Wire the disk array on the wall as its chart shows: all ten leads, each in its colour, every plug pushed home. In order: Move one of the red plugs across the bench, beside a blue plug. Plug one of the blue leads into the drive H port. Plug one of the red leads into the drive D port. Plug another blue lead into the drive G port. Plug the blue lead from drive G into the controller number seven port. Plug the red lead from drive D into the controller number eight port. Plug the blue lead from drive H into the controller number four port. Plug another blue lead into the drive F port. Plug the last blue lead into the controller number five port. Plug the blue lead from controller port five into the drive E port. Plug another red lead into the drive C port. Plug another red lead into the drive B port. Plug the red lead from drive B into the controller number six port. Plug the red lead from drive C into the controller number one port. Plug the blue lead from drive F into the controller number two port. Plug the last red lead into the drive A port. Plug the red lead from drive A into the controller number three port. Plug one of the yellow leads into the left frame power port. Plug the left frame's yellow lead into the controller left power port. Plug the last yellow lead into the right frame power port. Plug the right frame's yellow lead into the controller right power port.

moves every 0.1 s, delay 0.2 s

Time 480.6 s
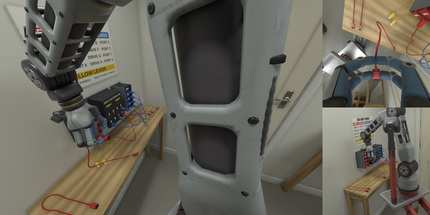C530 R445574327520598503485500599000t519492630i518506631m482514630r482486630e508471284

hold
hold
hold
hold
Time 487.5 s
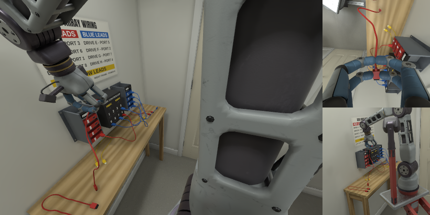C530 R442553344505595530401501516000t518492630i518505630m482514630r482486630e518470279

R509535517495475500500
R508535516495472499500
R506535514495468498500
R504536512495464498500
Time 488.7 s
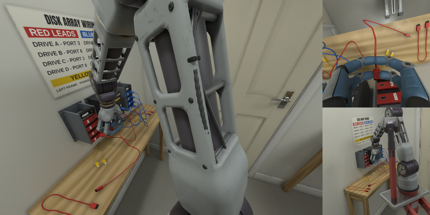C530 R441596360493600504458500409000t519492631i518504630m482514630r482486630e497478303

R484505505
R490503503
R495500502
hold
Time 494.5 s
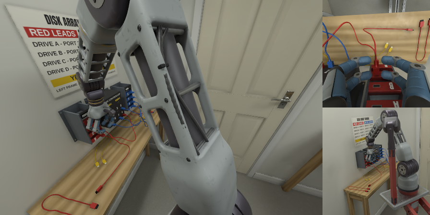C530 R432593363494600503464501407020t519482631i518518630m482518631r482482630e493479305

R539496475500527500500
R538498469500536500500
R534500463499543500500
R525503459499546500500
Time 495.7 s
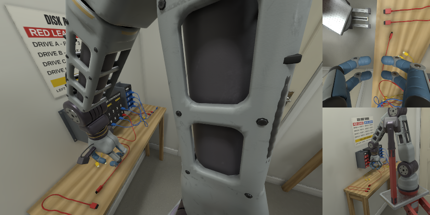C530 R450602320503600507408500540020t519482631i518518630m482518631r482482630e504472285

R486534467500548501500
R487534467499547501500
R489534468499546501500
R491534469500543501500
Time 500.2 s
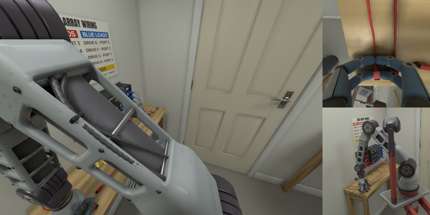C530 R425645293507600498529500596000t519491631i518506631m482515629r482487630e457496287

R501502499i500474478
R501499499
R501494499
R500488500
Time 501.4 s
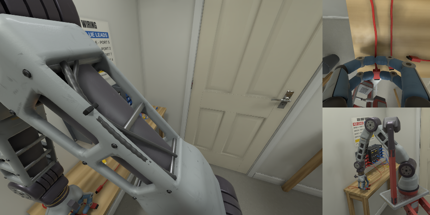C530 R425638293507600498529500596000t519492630i518505630m482515629r482487630e463491286

R499496501500499500500
R499489502500497500500
R497477503500494500500
R496468503500492499500
R495459505499489499500
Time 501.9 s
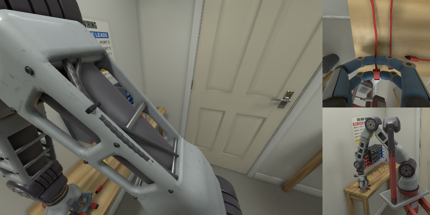C530 R425635294508600498526500597000t519492630i518505631m482515629r482487630e466489285

R495454506499487499500
R494452507500485498500
R494453508500483497500
R493455510500481496500
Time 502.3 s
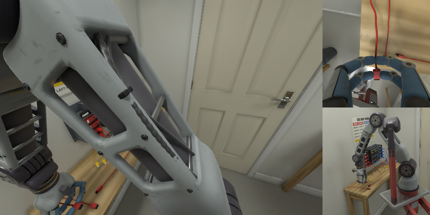C530 R423618296509600499510500600000t519492630i518505631m482515629r482487630e478481284

R493455511500480495500
R493455510501479495500
R494455511502478495500
R494456511502478495500
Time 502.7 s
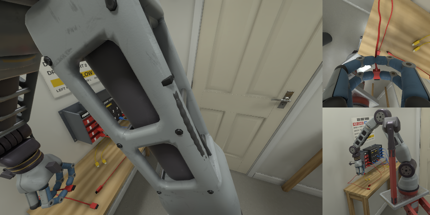C530 R420598300514599502482501598000t519492630i518505631m482515629r482487630e485478282

R493457511502479495500
R494459512502480496500
R495461512502480496500
R496465513503480496500
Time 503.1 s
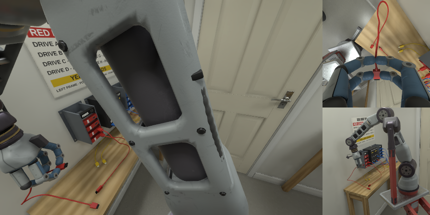C530 R418580305518598510453500588000t519492630i518506631m482515629r482487630e490476281

R497467512503481497500
R497468512503482497500
R497468512503482497500
R497471512503483498500
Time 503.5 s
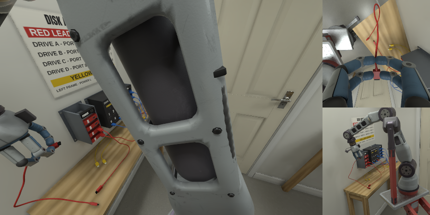C530 R416565310519596518430500572000t519492630i518506631m482515629r482487630e493475280

R499474510502485498500
R499478508502488499500
R499482506502490499500
R500484505502492499500
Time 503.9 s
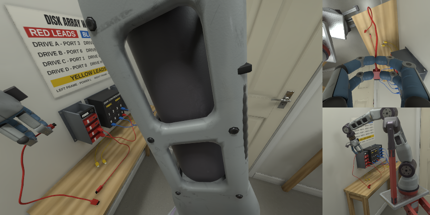C530 R415553315517595526416500554000t519492630i518506631m482515629r482487630e496474280

R500485504502492499500
R500485504501493499500
R500486504501494500500
R500489503501495500500
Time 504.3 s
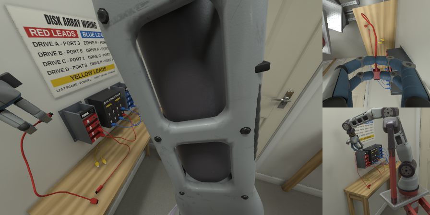C530 R415547317514594530410500543000t519492630i518506631m482515629r482487630e498473279

R500490502501496500500
R499492501
R500492501500498500500
R500493500
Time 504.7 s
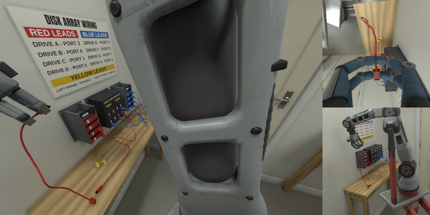C530 R415542318513594532407500537000t519492630i518506631m482515629r482487630e499473279

R500493500500499500500
R500493500500499500500
R500493501500498500500
R500493501
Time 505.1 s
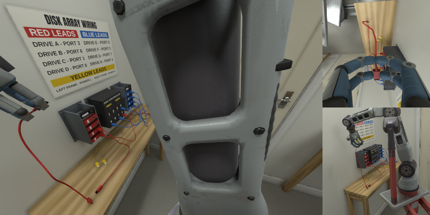C530 R415539318512594532406500535000t519492630i518506631m482515629r482487630e500472279

R499494501500499500500
R500496500
R500498500
hold
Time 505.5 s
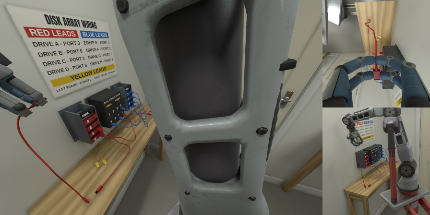C530 R415536319511594532406500533000t519492630i518506631m482515629r482487630e501472279

hold
hold
Rr500526482
hold
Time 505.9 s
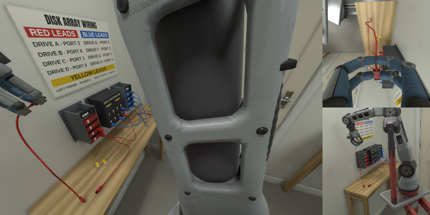C530 R415536318511594532406500533000t519492630i518506631m482515629r482487630e501472279

Rm500475483
hold
Rr500526481
hold
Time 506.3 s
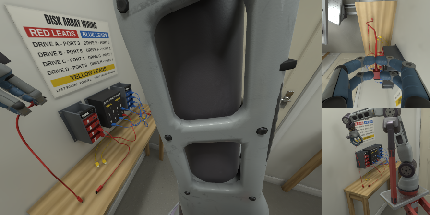C530 R415536318511594532406500533000t519492630i518506631m482515629r482487630e501472279

hold
hold
hold
hold
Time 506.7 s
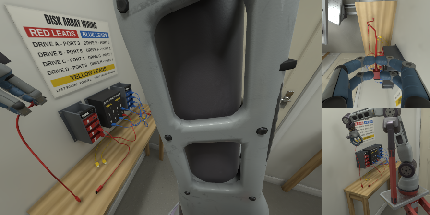C530 R415536318511594532406500533000t519492630i518506631m482515629r482487630e501472279

hold
hold
hold
hold
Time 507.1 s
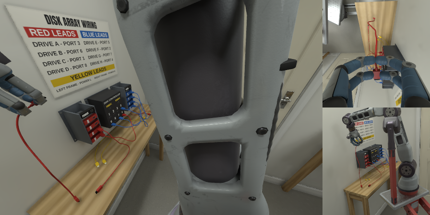C530 R415536318511594532406500533000t519492630i518506631m482515629r482487630e501472279

hold
hold
hold
hold
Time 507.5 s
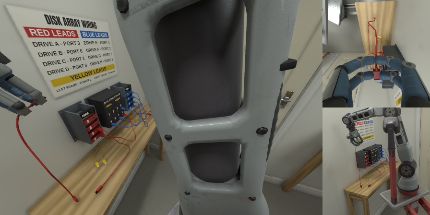C530 R415536318511594532406500533000t519492630i518506631m482515629r482487630e501472279

hold
hold
hold
hold
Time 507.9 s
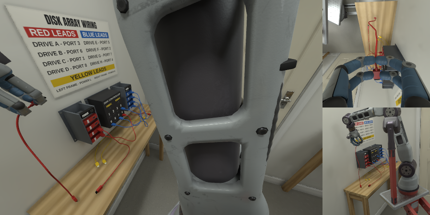C530 R415536318511594532406500533000t519492630i518506631m482515629r482487630e501472279

R502501501500498500500
R505503503500497500500
R510507506499495500500
R514510508499493500500
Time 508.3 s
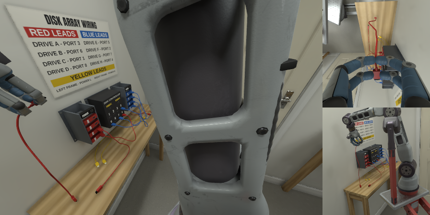C530 R416536319511594532405500532000t519492630i518506631m482515629r482487630e502472279

R518513510499490500500
R521514512499488500500i500473477
R523517514498486500500
R525518515498484501500
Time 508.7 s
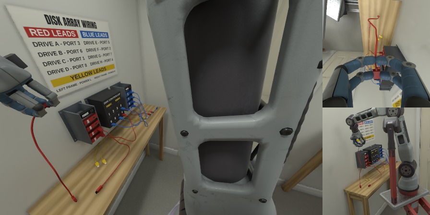C530 R423542323506594532402500518000t519492630i518506631m482515629r482487630e509470278

R527519517497481501500
R530519518497478500500
R531521519496477499500
R531521520496476499500
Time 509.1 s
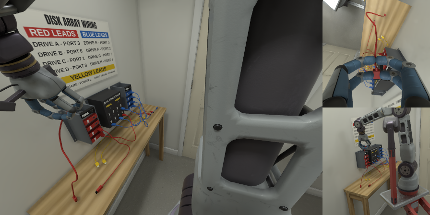C530 R432549329499596529400500496000t519492630i518506631m482515629r482487630e520469276

R529522521496475499500
R527523521497475499500
R523527523496474498500
R519529525496472497500t499517487
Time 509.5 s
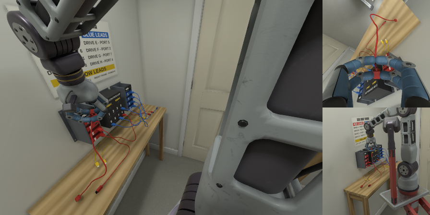C530 R444558337491597522407500462000t519492630i518506631m482515629r482487630e526469274

R514531527496470496500
R509532527497470496500
R501533527497472496500m500474482
R493531525498475496500
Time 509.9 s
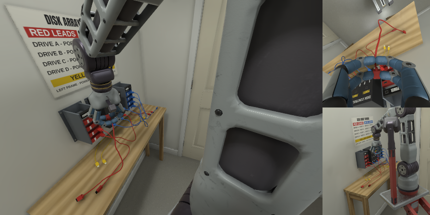C530 R452570347488599511430499429000t519492630i518505631m482515629r482487630e519470281

R483529521499480496500
R475526518499484497500
R469522515499489498500
R469518513500493499500
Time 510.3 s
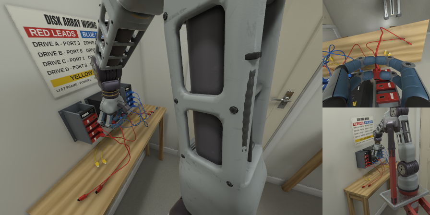C530 R448583356491599504456500410000t519492630i518505631m482514630r482487630e507473295

R472512510500496499500
R477508509
R484504506500499500500
R490502503
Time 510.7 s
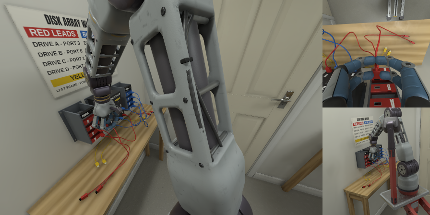C530 R436589362493600502465500406000t519492630i518505631m482514630r482487630e496478303

R495500501
hold
hold
hold
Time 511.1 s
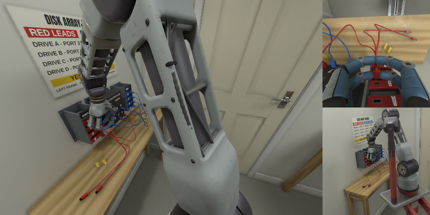C530 R432590363492600502466500406000t519492630i518505631m482514630r482487630e494479305

hold
R499500501
R497500502
R495499502
R495498502
R495499502
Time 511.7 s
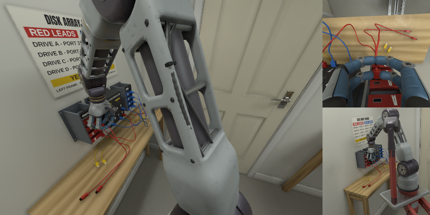C530 R431590363492600502466500406000t519492630i518505631m482514630r482487630e494479305

R496500502
R496500501
R496500501
R496500502
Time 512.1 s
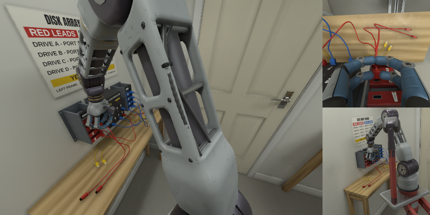C530 R429590364492600502466500406000t519492630i518505631m482514630r482487630e493480306

R495500502
R495500502
R494500502
R493500503
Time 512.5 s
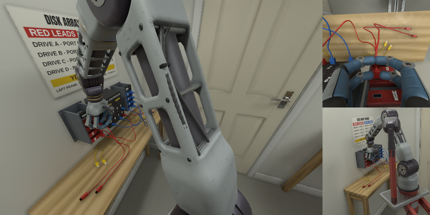C530 R428590365492600502466499406000t519492630i518505631m482514630r482487630e492480306

R492500503
hold
hold
R497500501
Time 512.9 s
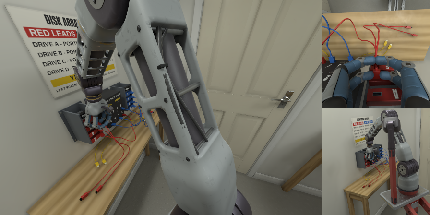C530 R427590365492600502466499406000t519492630i518505631m482514630r482487630e491481307

R498500501
hold
hold
R500500500
hold
hold
hold
R500500500
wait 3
Ri500474478m500474482
Rt500511491i500482485m500480488r500520487
Rt500500497i500499495m500493496r500507496
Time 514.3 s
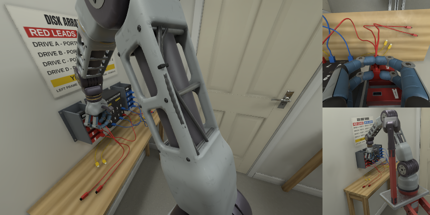C530 R427590365492600502466500406000t519492631i518505631m482514630r482487630e491480306

Rt500491500i500511500m500502501r500497500
Rt499490500i500513500m500504501r500495500
Ri500512502m500504501r500495501
Ri500506501m500504501
Ri500502500m500501500r500499500
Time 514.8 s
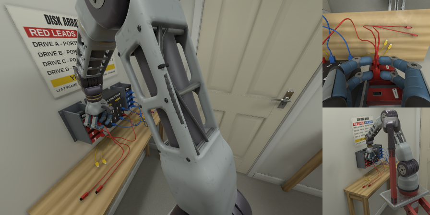C530 R427590365492600502466500406018t518482630i518516630m482517630r482483630e491480306

Rt500500501
R500499500
R500497500
R501495499
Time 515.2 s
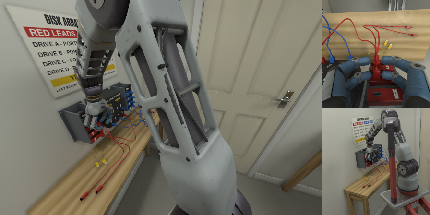C530 R427590365492600502466500406021t518482631i518518631m482518631r482482630e491480306

R502493499
R503490499
R504489499
R504491499
